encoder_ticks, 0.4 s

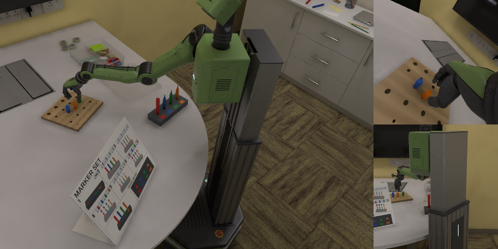R joints 38 17 53 -58 22, 673 -358 87, 0 0 -100, 88 -47 0, 37, tips 15 21 124, 24 73 125, 6 73 125, -10 41 66. Torso joints 742. Base. Camera 390 1024 1247, -17 -69 -70, -98 15 8
2483,2237,2655,1390,2297,37,15,21,124,24,73,125,6,73,125,-10,41,66,742,0,0,2048

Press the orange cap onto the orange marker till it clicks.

2494,2228,2586,1450,2282,24,15,28,124,24,66,125,6,65,125,-10,41,65,742,0,0,2048
